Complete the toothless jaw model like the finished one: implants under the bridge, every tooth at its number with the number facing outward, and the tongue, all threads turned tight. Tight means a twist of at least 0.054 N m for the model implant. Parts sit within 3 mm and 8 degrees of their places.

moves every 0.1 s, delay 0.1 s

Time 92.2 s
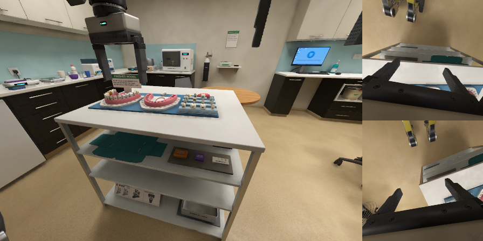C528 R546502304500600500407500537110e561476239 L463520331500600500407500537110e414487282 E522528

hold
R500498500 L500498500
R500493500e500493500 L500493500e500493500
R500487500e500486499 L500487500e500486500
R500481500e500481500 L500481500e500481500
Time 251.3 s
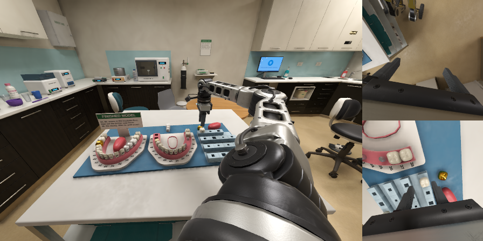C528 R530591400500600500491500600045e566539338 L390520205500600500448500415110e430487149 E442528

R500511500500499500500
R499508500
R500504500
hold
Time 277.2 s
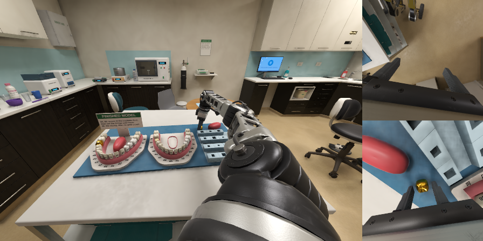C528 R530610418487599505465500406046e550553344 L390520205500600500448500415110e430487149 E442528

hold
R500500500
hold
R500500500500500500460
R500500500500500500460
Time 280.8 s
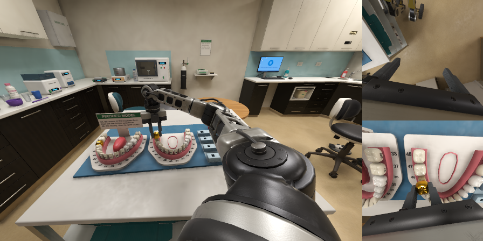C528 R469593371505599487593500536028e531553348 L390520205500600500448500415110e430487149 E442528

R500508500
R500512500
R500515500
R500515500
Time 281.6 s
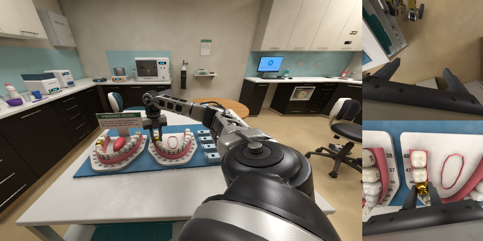C528 R469601371505599487593500536028e531555347 L390520205500600500448500415110e430487149 E442528

hold
R500502500500500500510
R500502500500500500509
hold
R500499500
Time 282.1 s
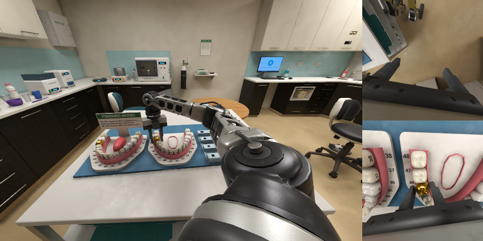C528 R469602371505599487593500536037e531555347 L390520205500600500448500415110e430487149 E442528

hold
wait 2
R500493500
R500486500
R501478500
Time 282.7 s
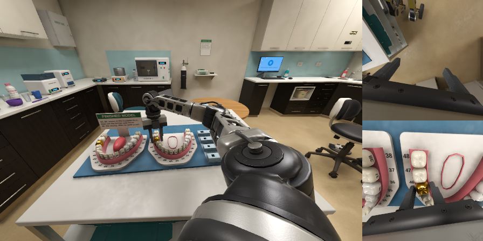C528 R469600371505599487593500536037e531555347 L390520205500600500448500415110e430487149 E442528

R503476502500501499527
R512483508501505499500
R524494514503511498500
R540500523505518497500
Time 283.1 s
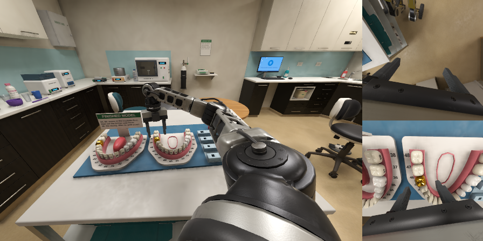C528 R472592372505599488594499533064e532552348 L390520205500600500448500415110e430487149 E442528

R550500530506523497500
R555500533506526497500
R557500533507526497500
R557500533507526498500
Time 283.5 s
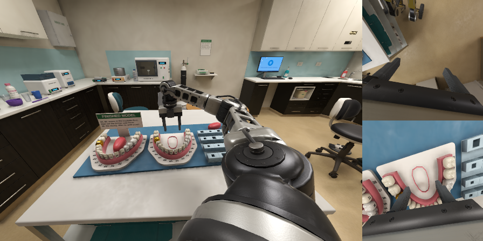C528 R492592384507600494600493500064e545549346 L390520205500600500448500415110e430487149 E442528

R557500534507527498500
R557500534508526499500
R556500534508526499500
R557500533508526499500
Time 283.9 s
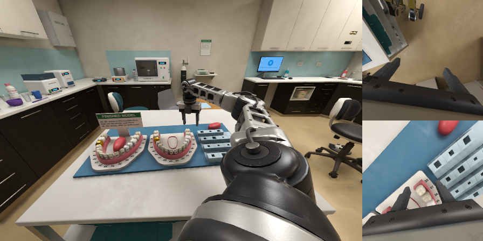C528 R520592401508600503590494456064e559544342 L390520205500600500448500415110e430487149 E442528

R556500534508526500500
R556499534508526501500
R553500532508524501500
R542503525507519501500
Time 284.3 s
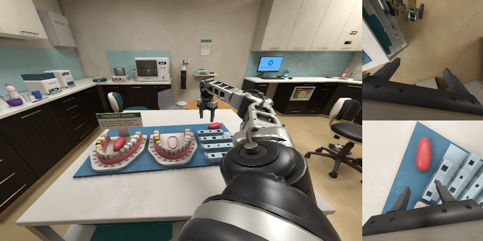C528 R542591414510599510569500427064e560543341 L390520205500600500448500415110e430487149 E442528

R529506518505514501500
R515515510503508500500
R505522504
R501520501
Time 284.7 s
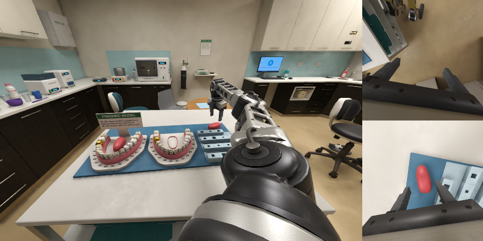C528 R555595422511598515551507414064e556545343 L390520205500600500448500415110e430487149 E442528

R499513500
R499506500
hold
hold
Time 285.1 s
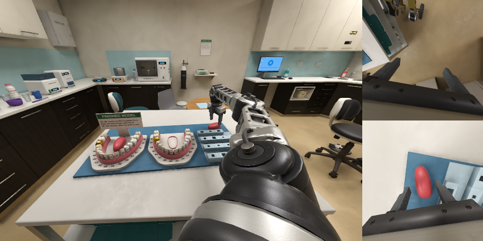C528 R556601423512598515551507414064e556546343 L390520205500600500448500415110e430487149 E442528

R499503501
R498508501500501500500
R498515501
R499520501
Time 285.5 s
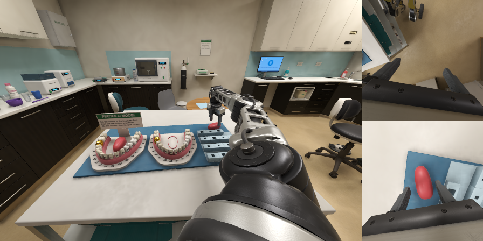C528 R555603423512598515550507414064e555547343 L390520205500600500448500415110e430487149 E442528

R500517500
R500510500
R500504500
hold
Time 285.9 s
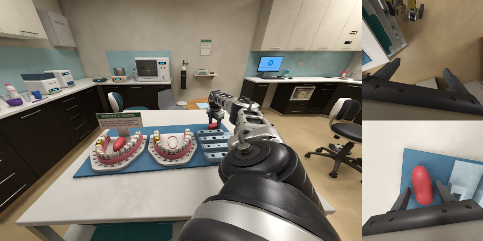C528 R555610423512598515550507414064e554549343 L390520205500600500448500415110e430487149 E442528

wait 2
R500500500500500500460
R500500500500500500460
R500500500500500500460
R500500500500500500490
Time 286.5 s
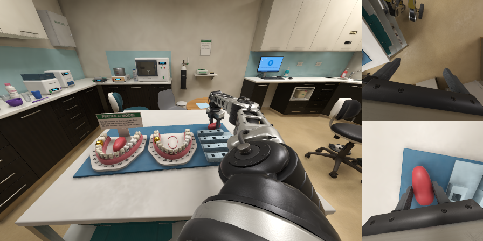C528 R555610423512598515550507414046e554549343 L390520205500600500448500415110e430487149 E442528

R500500500500500500490
R500500500500500500490
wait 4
R499493499499498500500
R497484498499495500500
R492469495497486498500
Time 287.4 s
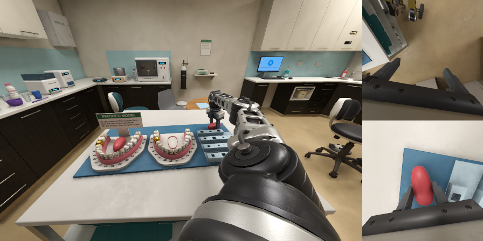C528 R555609423512598514551507414046e554549343 L390520205500600500448500415110e430487149 E442528

R486457491495474496500
R480457487493464496500
R477465484492457496500
R475480483491454496500
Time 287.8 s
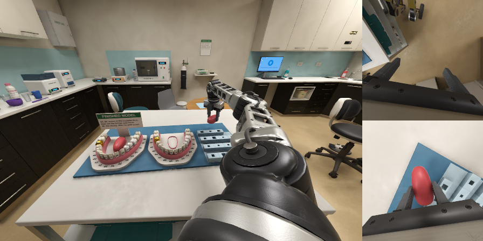C528 R549593419511599512578499438046e557545342 L390520205500600500448500415110e430487149 E442528

R474493483491454496500
R474499484491454497500
R475500484491454497500
R474501483492453498500
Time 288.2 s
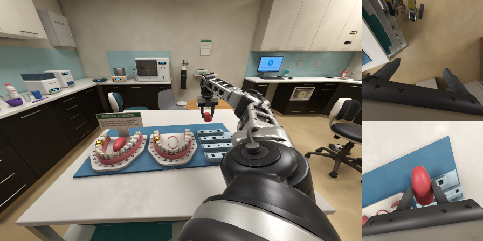C528 R537587411511599506599488512046e558544342 L390520205500600500448500415110e430487149 E442528

R474501483492453499500
R475500483491454499500
R474500484491454500500
R475500484492453501500
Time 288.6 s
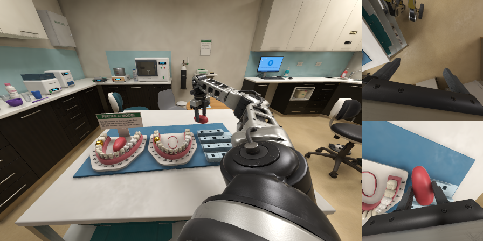C528 R527587404511599502573491568046e557544342 L390520205500600500448500415110e430487149 E442528

R475499483492453501500
R474499483491453502500e493500504
R474500484491453503500
R475500484492454503500
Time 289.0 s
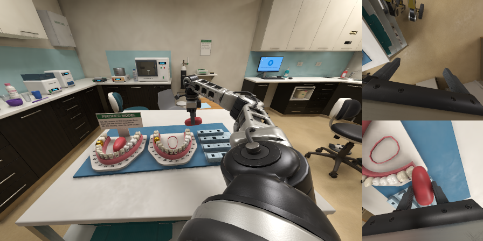C528 R516587397510599496510503599046e554545343 L390520205500600500448500415110e430487149 E442528

R475500483492454503500
R474500483492453504500
R474500484492453505500
R475499484492454506500
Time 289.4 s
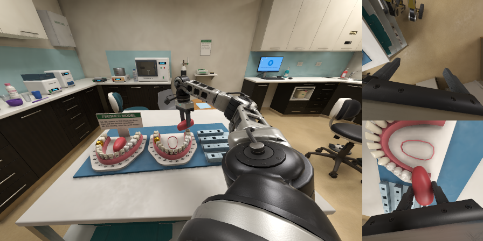C528 R503588389510599490436514575046e548547345 L390520205500600500448500415110e430487149 E442528

R475499484492454506500
R475500484493455506500
R477501485493459506500
R483503489494469505500
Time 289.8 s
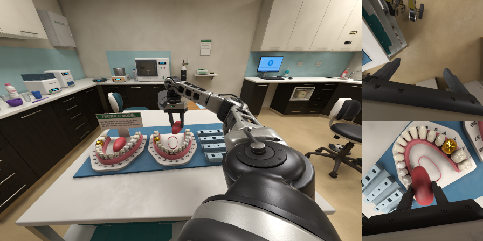C528 R492588382509599485402512516046e542549347 L390520205500600500448500415110e430487149 E442528

R489508493496479504500
R495518496498490502500
R499526499500497501500
R500522500
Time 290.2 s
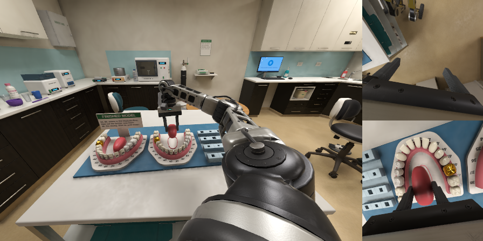C528 R488593379509598483401507489046e541551347 L390520205500600500448500415110e430487149 E442528

R500513500
R500505500
hold
hold
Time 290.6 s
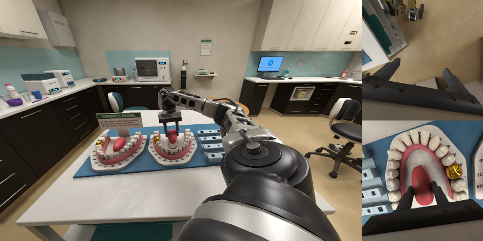C528 R488599379509598483401507489046e542552346 L390520205500600500448500415110e430487149 E442528

R500501501
R500504501500501500500
R499509500
R499513500
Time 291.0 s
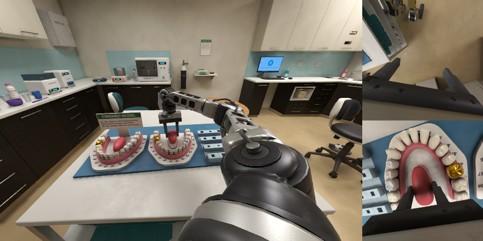C528 R488600379508598483401507490046e542552346 L390520205500600500448500415110e430487149 E442528

R500515500
R501514500
R500510500
R500505500
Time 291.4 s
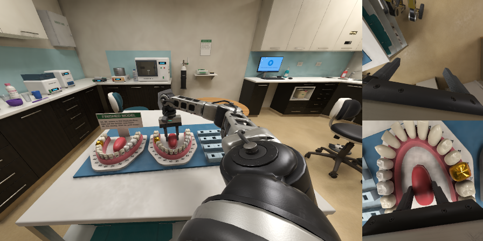C528 R488606379509598483401507490046e542554346 L390520205500600500448500415110e430487149 E442528

R500502500
hold
hold
R500500500
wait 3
R500500500500500500510
R500500500500500500509
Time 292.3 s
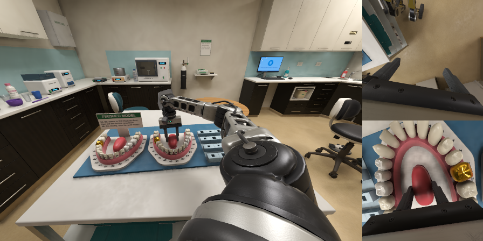C528 R488606379509598483401507490046e542554346 L390520205500600500448500415110e430487149 E442528

hold
hold
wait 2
R500496500
R500490500
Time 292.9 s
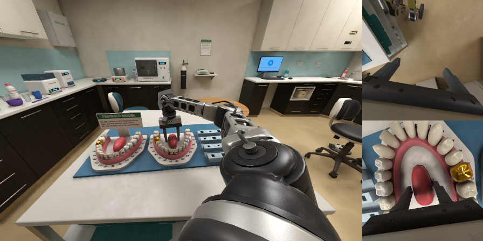C528 R488606379509598483401507490055e542554346 L390520205500600500448500415110e430487149 E442528

R500476500
R500462499501500500525
R502455495503500501500
R504454489506499503500
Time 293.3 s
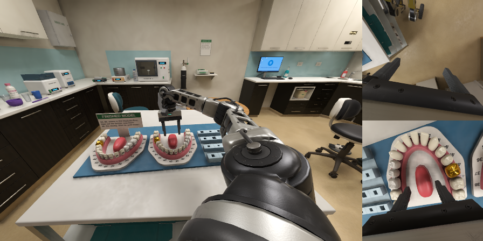C528 R488591378508599485401506490080e543550346 L390520205500600500448500415110e430487149 E442528

R506455484509499505500
R506458482511500506500
R505471486508500504500
R502484493503500502500
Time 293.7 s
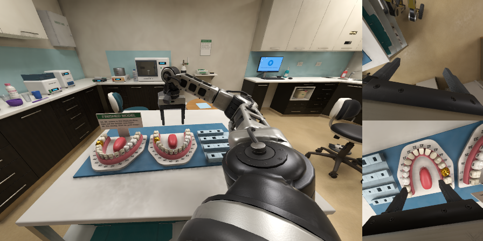C528 R491574372500600500401500490080e552545344 L390520205500600500448500415110e430487149 E442528

R500494498
R500499500500500500500
R500500500
hold
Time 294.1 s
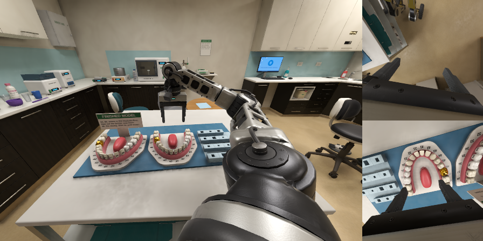C528 R491572371500600500401500490080e552545344 L390520205500600500448500415110e430487149 E442528

hold
hold
hold
hold
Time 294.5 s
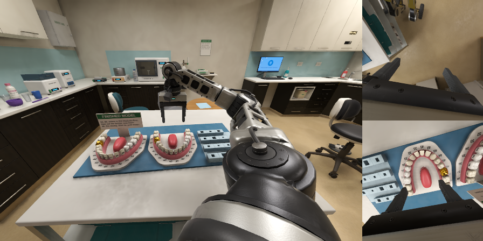C528 R491572371500600500401500490080e552545344 L390520205500600500448500415110e430487149 E442528

hold
hold
hold
hold
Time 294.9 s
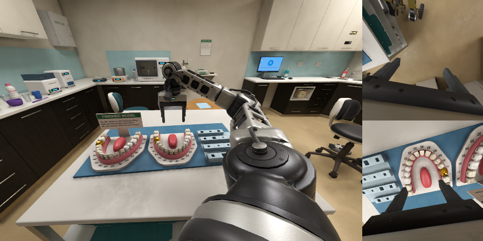C528 R491572371500600500401500490080e552545344 L390520205500600500448500415110e430487149 E442528

done
